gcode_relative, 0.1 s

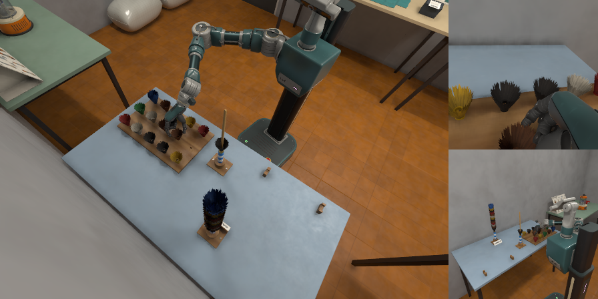R 639 -197 53, 20 41 -89, 91 -42 1, 33, tips 15 14 124, 15 81 125, 6 43 74, -10 40 66, -21 40 60. Base. Camera 904 331 898, -38 -32 -87, -72 69 6

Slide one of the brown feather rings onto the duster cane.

G91 G1 X0.0 Y-0.4 Z0.6 A0.0 B0.0 C0.0 S32.1
M100 (index) 0.0 1.3 0.0
M100 (ring) 0.0 0.5 -1.0
